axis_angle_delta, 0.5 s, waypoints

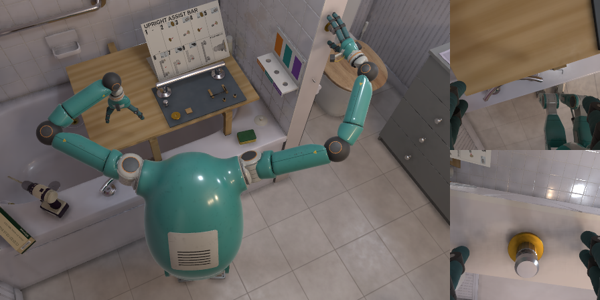R 520 -564 1320, 93 37 0, -8 20 98, 126, tips 0 -73 146, 12 71 147, -12 71 147. L 398 292 973, 0 0 -100, 1 -100 0, 126, tips 0 75 145, 12 -74 147, -12 -74 147. Base. Camera -623 -63 2329, 52 -5 -85, -6 -100 2

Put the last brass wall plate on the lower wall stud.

right position: -7.5 4.5 -1.4; rotation: -0.80 -0.27 0.54 22.8; gripper: 8.9; thumb: 0.0 1.8 0.0; index: 0.0 -2.2 0.0; middle: 0.0 -2.3 0.0
left position: 0.0 0.0 0.0
base: 0.0 0.0 0.0
